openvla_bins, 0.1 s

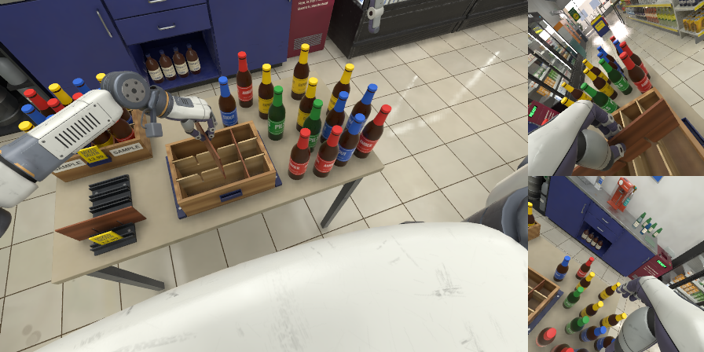R 157 -291 420, 0 49 87, -35 -82 46, 96, tips 15 -12 123, 21 106 124, 4 106 125, -13 107 122, -28 104 102. L -159 -108 662, 6 47 88, -89 42 -16, 0, tips 15 -39 124, 23 -54 125, 6 -53 125, -10 -43 55, -22 -41 51. Base. Head -20 61. Camera 745, 0 -49 -87

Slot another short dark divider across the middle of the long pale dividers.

128 128 128 128 128 128 255 128 128 128 128 128 128 128 128 128 128 128 128 128 128 128 132 128 131 128 131 133 0 128 128 128 128 128 128 128 128 128 128 128 128 128 128 128 128 128 128 128 128
